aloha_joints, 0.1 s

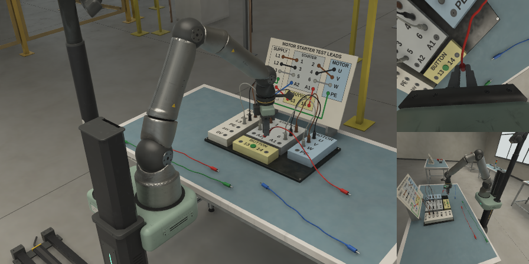R joints -10 27 -21 108 12 47 25, 525 -60 996, 1 -1 -100, -67 -74 0, 12. Torso joints 565. Base. Camera -710 -1002 1888, 60 63 -49, 70 -71 -7
[-0.169, 0.478, -0.361, 1.877, 0.215, 0.818, 0.439, 0.11, 0.565, 0.000, 0.000, 0.000]

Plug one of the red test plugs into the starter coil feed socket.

[-0.228, 0.467, -0.370, 1.900, 0.149, 0.683, 0.440, 0.00, 0.565, 0.000, 0.000, 0.000]
